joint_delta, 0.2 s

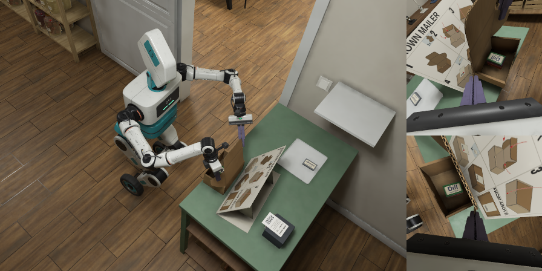R joints 93 27 -60 69 -107 104 -20, 620 -200 176, 28 7 -96, 81 -55 20, 2. L joints 87 35 -67 92 -101 71 -5, 611 68 161, 49 -45 -75, -82 -54 -21, 2. Torso joints 207. Base. Camera 953 -1000 1666, -29 52 -80, 82 56 7

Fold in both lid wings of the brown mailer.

R513510468526518487619498 L502499486556433503653498 T499
